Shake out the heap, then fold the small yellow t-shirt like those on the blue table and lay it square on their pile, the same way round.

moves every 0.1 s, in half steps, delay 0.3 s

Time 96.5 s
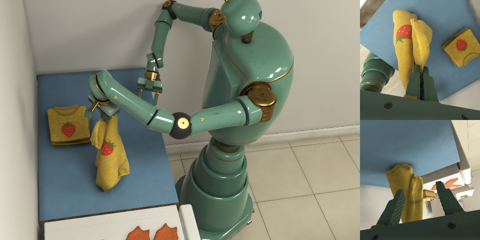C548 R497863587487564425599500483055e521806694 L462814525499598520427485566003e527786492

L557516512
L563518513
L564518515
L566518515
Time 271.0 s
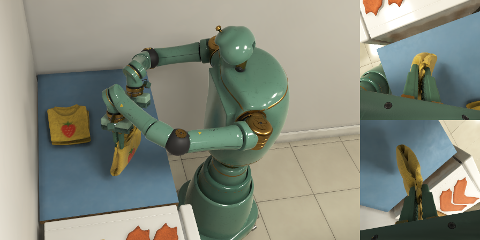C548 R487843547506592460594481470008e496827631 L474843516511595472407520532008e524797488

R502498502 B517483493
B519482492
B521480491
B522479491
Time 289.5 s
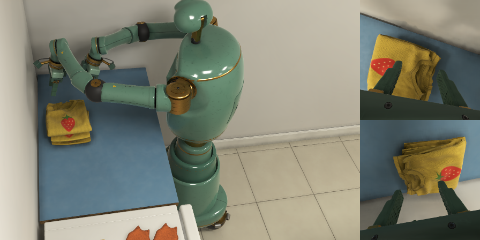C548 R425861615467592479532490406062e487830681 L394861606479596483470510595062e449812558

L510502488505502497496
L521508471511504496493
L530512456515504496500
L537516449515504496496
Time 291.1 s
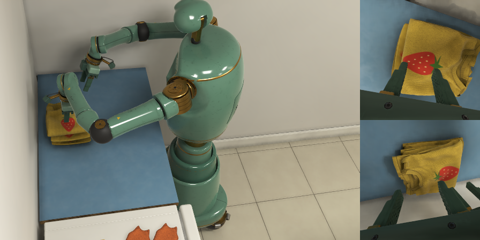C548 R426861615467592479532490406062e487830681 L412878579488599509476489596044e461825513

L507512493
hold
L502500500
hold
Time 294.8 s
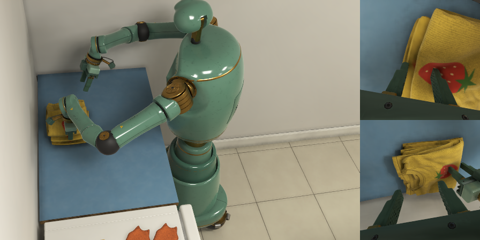C548 R426861615467592479532490406062e487830681 L415896574491598516476483595036e465832510

L499500508506502501497
L499500508508502501500
L499500508508500503497
L499500506
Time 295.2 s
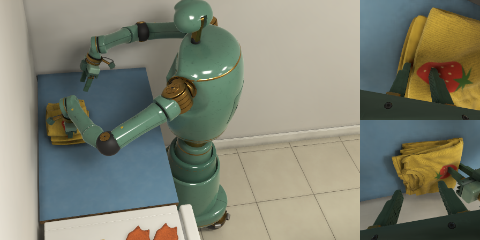C548 R426861615467592479532490406062e487830681 L414896576490598519476479595030e465832509

L499498506502500500497
hold
L500498502500500500497
L502500500
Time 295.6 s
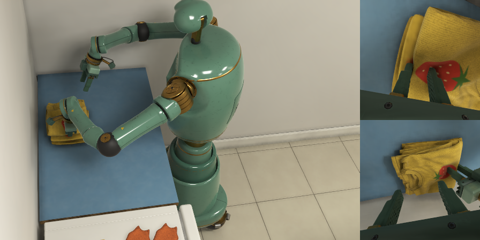C548 R426861615467592479532490406062e487830681 L414896577489597522477476594024e466833509

L502500500500500500497
hold
L500500500500500500497
hold
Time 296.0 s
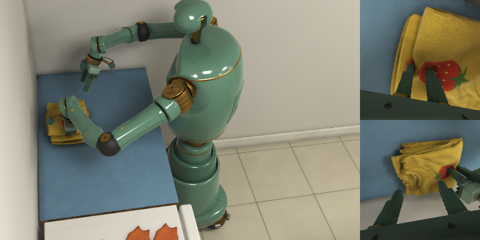C548 R426861615467592479532490406062e487830681 L414896577489597522477475594019e466833509

L502500500500500500497
hold
L500500500500500500497
hold
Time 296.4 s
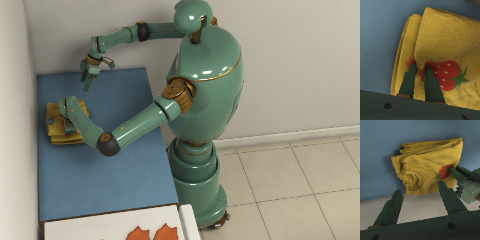C548 R426861615467592479532490406062e487830681 L414896577489597522477475594013e466833509

L500500500500500500497
hold
L502498498
L502496498
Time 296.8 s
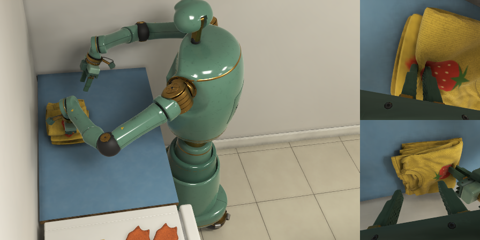C548 R426861615467592479532490406062e487830681 L414896577489597523477475594007e466833509

L501494496
L501494496
L501494494500500500497
L503496494
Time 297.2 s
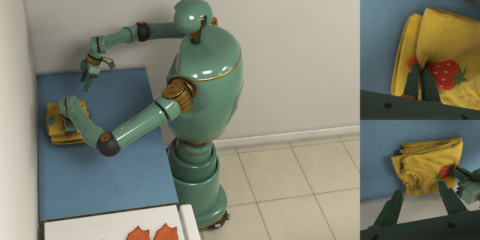C548 R426861615467592479532490406062e487830681 L414896577489597523477475594007e466832509

L503498492
L503500492
L502498490
L502498490500500500508
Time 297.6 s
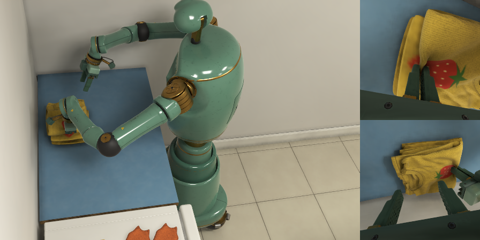C548 R426861615467592479532490406062e487830681 L414895576489597523477475594004e466832508

L504498490
L503498492
L503498492
L503500494
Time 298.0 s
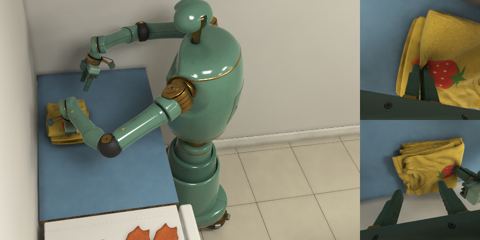C548 R426861615467592479532490406062e487830681 L415895574489597523477475594005e467832506

hold
hold
L500498498
hold
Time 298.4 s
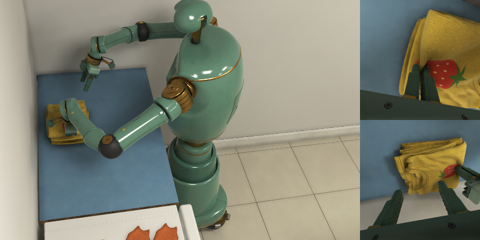C548 R426861615467592479532490406062e487830681 L415895573489597523477475594005e468831505

L501498496
L503498494
L503498492
L503500492
hold
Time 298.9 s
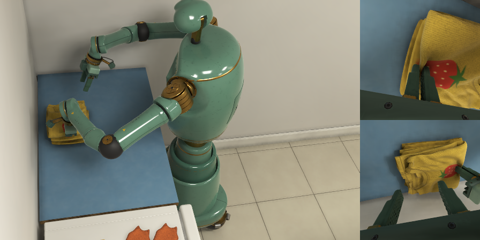C548 R426861615467592479532490406062e487830681 L415895572489597523477475594005e468831505

hold
L500498498
hold
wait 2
L503500496498500500510
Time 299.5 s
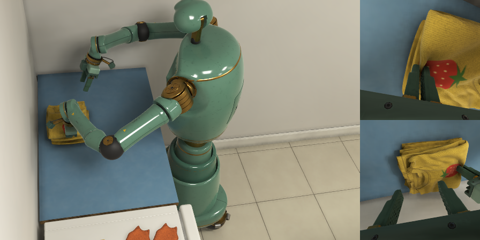C548 R426861615467592479532490406062e487830681 L415895571489597523477475594005e469831504

L503500492496500499521
L504500489492500499500
L504500487492500499512
L504500487490500498500
L504496487490498498508
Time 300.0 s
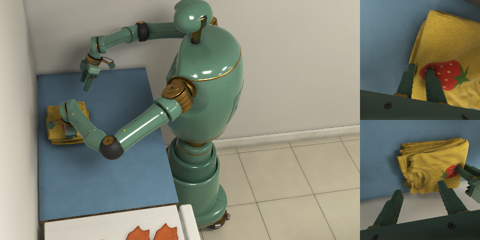C548 R426861615467592479532490406062e487830681 L416895570489597521477477595026e469831504

L504492489492498499500
L504486490494500499504
L503478494496500499500
L502468498494500501500
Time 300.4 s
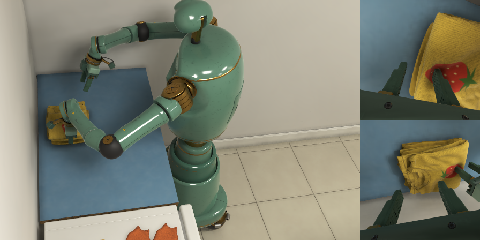C548 R426861615467592479532490406062e487830681 L416895567490599514476484596046e468830504

L499456508491500503500
L497446518491500503500
L496442522489500502500
L496440522490498500500
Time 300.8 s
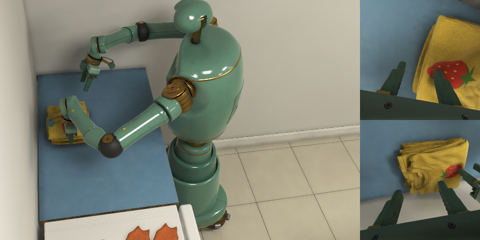C548 R426861615467592479532490406062e487830681 L417889566490599510476488596050e467827505

L496442522490498500500
L497448520490498500500
L497460516492500501500
L498472512494500501500
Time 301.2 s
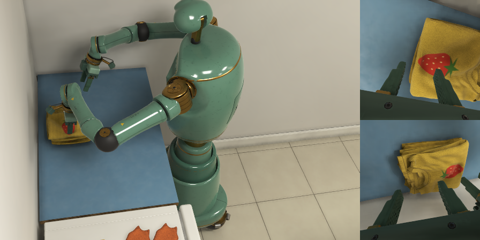C548 R426861615467592479532490406062e487830681 L416877570489599503475494597050e462822509

L499484506
hold
hold
hold
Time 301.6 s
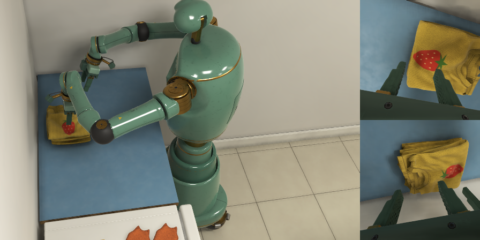C548 R426861615467592479532490406062e487830681 L415870573488599497475500597050e460818513

B497499500
B488495500
B476489500
B465483500
B455479500
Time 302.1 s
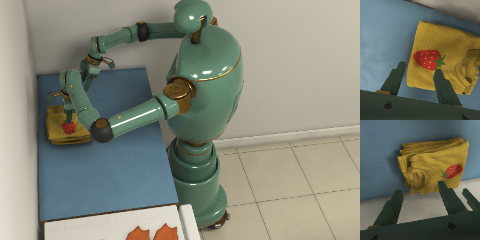C548 R426861615468592479532490406062e489830681 L416870573488599497475500597050e462818513

B448476500
B444474500
B443473500
B445475499
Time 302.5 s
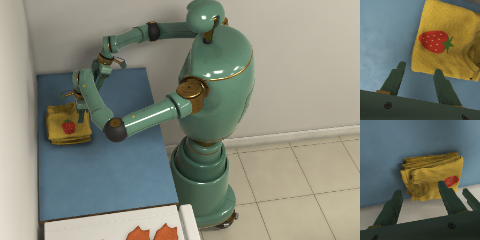C548 R444861618467592479532490406062e509830684 L433870576488599497475500597050e481818516

B451478499
B460481500
B471486500
B484492500
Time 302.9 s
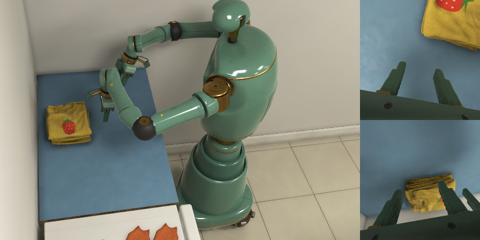C548 R470861622467592479532490406062e534830688 L459869580488599497475500597050e506818520

hold
hold
hold
hold
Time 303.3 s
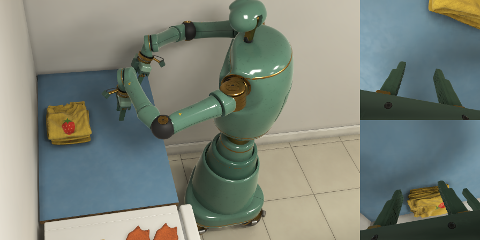C548 R481861624467592479532490406062e542830689 L471869582488599497475500597050e515818521

hold
hold
hold
hold
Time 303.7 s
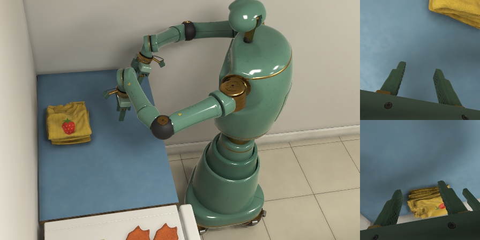C548 R481861624467592479532490406062e542830689 L470869582488599497475500597050e515818521

hold
hold
hold
hold
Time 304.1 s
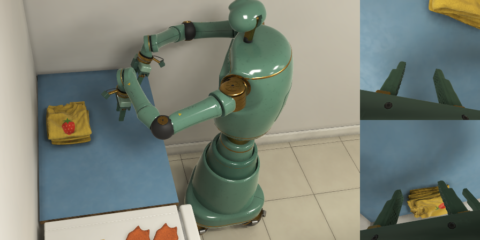C548 R481861624467592479532490406062e542830689 L470869582488599497475500597050e514818521

hold
hold
hold
hold
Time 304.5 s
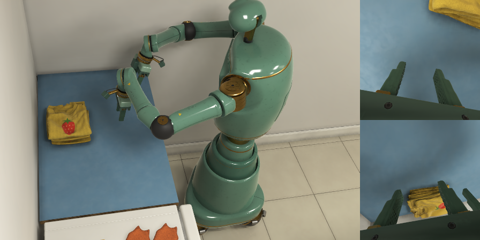C548 R481861624467592479532490406062e542830689 L470869582488599497475500597050e514818521

hold
hold
hold
hold
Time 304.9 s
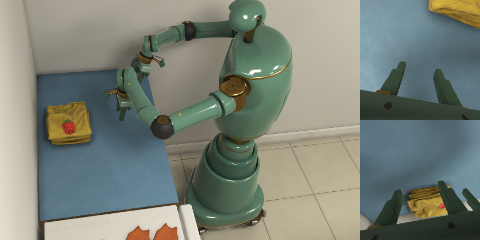C548 R481861624467592479532490406062e542830689 L470869582488599497475500597050e514818521

done
